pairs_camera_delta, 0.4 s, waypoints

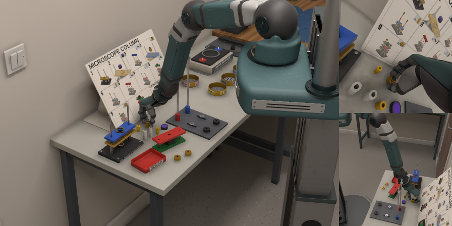R -85 35 2213, 0 85 53, -60 -42 68, 23, tips 15 27 124, 24 65 125, 6 65 125. Base. Camera 1220, 0 -85 -53

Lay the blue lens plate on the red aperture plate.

position x=-6 y=-50 z=-41 rotation rx=+0.0 ry=-0.9 rz=-0.5 grip=+35 thumb thumb_x=+0 thumb_y=-17 thumb_z=+0 index index_x=+0 index_y=+18 index_z=+0 middle middle_x=+0 middle_y=+18 middle_z=+0 | base forward=+0 left=+0 turn_left=+0.0
